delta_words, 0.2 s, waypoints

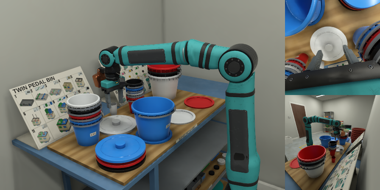R -153 560 1312, 0 100 1, -69 1 -72, 62. Camera 722, -2 37 93, 100 4 0

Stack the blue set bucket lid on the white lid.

R right 9 up 34 near 69 tipaway 0
